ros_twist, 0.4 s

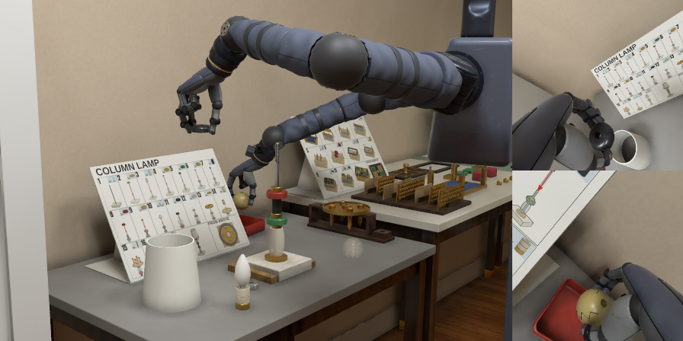R 732 -150 100, 0 0 -100, 100 -9 0, 48, tips 15 15 125, 24 78 126, 6 77 125, -10 43 56, -22 42 51. L 548 364 387, 0 0 -100, -100 7 0, 36, tips 15 -21 124, 23 -72 125, 6 -73 125, -10 -43 56, -22 -42 51. Base. Camera -208 1562 560, 45 -87 -19, -89 -46 0

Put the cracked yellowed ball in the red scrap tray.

right_twist: {linear: {x: -0.011, y: 0.006, z: -0.102}, angular: {x: 0.00, y: 0.00, z: 0.00}}
right_gripper: {position: 0.033}
right_thumb: {thumb_x: 0.000, thumb_y: 0.000, thumb_z: 0.000}
right_index: {index_x: 0.000, index_y: 0.000, index_z: 0.000}
right_middle: {middle_x: 0.000, middle_y: 0.000, middle_z: 0.000}
right_ring: {ring_x: 0.000, ring_y: 0.000, ring_z: 0.000}
right_little: {little_x: 0.000, little_y: 0.000, little_z: 0.000}
left_twist: {linear: {x: 0.000, y: 0.000, z: 0.000}, angular: {x: 0.00, y: 0.00, z: 0.00}}
left_gripper: {position: 0.022}
left_thumb: {thumb_x: 0.000, thumb_y: 0.000, thumb_z: 0.000}
left_index: {index_x: 0.000, index_y: 0.000, index_z: 0.000}
left_middle: {middle_x: 0.000, middle_y: 0.000, middle_z: 0.000}
left_ring: {ring_x: 0.000, ring_y: 0.000, ring_z: 0.000}
left_little: {little_x: 0.000, little_y: 0.000, little_z: 0.000}
cmd_vel: {linear: {x: 0.000, y: 0.000}, angular: {z: 0.000}}
